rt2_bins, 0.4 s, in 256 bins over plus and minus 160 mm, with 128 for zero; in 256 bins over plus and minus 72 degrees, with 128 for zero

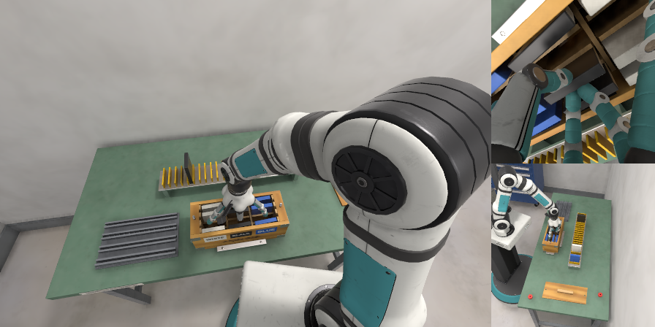R 356 261 127, 3 3 -100, 97 26 4, 11, tips 0 -15 147, 99 -32 140, 7 10 147, -7 11 147, -89 -29 145. Base. Camera 16 197 826, 61 7 -79, 12 -99 0

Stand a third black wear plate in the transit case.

0 128 128 128 128 128 128 228 128 122 129 128 128 128 130 133 129 126 133 129 128 128 128 128 128 128
